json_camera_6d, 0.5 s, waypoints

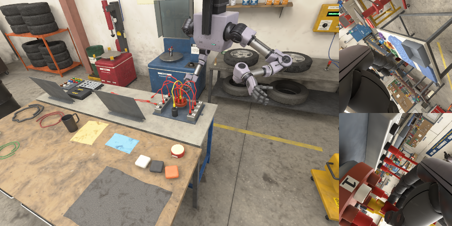R 126 -194 1667, -69 58 -43, 70 41 -58, 10, tips 15 34 124, 22 60 125, 5 59 123, -12 44 56, -28 40 51. L 551 -100 993, 86 39 -33, 50 -76 41, 96, tips 15 12 123, 26 -105 124, 5 -106 125, -16 -106 122, -40 -102 103. Base. Camera 1019, -8 -79 -61
{"right": {"position": [0.126, -0.194, 1.667], "rotation": [0.157, 0.703, 0.693, 0.703, 0.414, -0.579], "gripper": 0.010, "thumb": [0.015, 0.034, 0.124], "index": [0.022, 0.060, 0.125], "middle": [0.005, 0.059, 0.123], "ring": [-0.012, 0.044, 0.056], "little": [-0.028, 0.040, 0.051]}, "left": {"position": [0.551, -0.100, 0.993], "rotation": [0.084, 0.519, 0.851, 0.504, -0.759, 0.413], "gripper": 0.096, "thumb": [0.015, 0.012, 0.123], "index": [0.026, -0.105, 0.124], "middle": [0.005, -0.106, 0.125], "ring": [-0.016, -0.106, 0.122], "little": [-0.040, -0.102, 0.103]}, "base": [0.000, 0.000, 0.000]}

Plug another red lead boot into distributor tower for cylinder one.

{"right": {"position": [0.128, -0.190, 1.672], "rotation": [0.109, 0.707, 0.699, 0.704, 0.442, -0.556], "gripper": 0.000, "thumb": [0.016, 0.054, 0.116], "index": [0.021, 0.048, 0.121], "middle": [0.005, 0.051, 0.119], "ring": [-0.012, 0.044, 0.056], "little": [-0.028, 0.040, 0.051]}, "left": {"position": [0.551, -0.100, 0.993], "rotation": [0.084, 0.519, 0.851, 0.504, -0.759, 0.413], "gripper": 0.096, "thumb": [0.015, 0.012, 0.123], "index": [0.026, -0.105, 0.124], "middle": [0.005, -0.106, 0.125], "ring": [-0.016, -0.106, 0.122], "little": [-0.040, -0.102, 0.103]}, "base": [0.000, 0.000, 0.000]}
